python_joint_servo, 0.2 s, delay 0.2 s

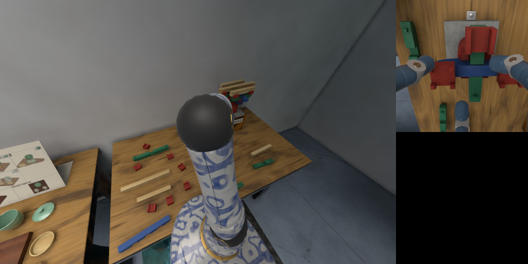R joints -39 16 -74 128 21 48 -18, 351 -154 218, 2 0 -100, 86 -51 2, 69, tips 0 -42 146, 37 21 147, -37 21 147. Torso joints 575. Base. Head -24 45. Camera 13 117 802, 65 -29 -70, -41 -91 0
arm.servo_j([-0.681, 0.281, -1.292, 2.242, 0.372, 0.841, -0.312])
arm.gripper.move(0.069)
arm.move_thumb(0.000, -0.042, 0.146)
arm.move_index(0.037, 0.021, 0.147)
arm.move_middle(-0.037, 0.021, 0.147)
torso.move(0.575)
base.move(0.000, 0.000, 0.000)
head.move(-0.422, 0.782)

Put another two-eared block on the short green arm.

arm.servo_j([-0.676, 0.493, -1.058, 2.082, 0.570, 0.878, -0.205])
arm.gripper.move(0.070)
arm.move_thumb(0.000, -0.043, 0.146)
arm.move_index(0.038, 0.022, 0.147)
